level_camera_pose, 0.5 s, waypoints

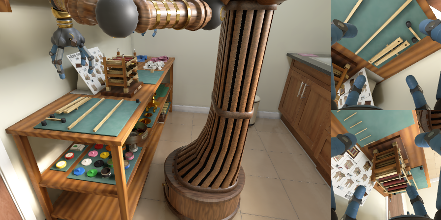R -171 122 1629, -14 97 -21, 18 -19 -97, 140, tips 0 -80 179, 79 0 179, 0 79 179, -79 0 179. L -425 222 894, -7 99 13, -17 12 -98, 146, tips 0 88 179, 78 0 179, 0 -78 179, -79 0 179. Base. Camera 1302, 0 44 90, 100 0 0
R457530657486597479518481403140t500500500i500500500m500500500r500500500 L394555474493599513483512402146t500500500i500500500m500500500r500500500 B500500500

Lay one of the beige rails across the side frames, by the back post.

R457531657486597478518481403140 L394574491494600503520505402108t500482500i478500500m500523500r522500500
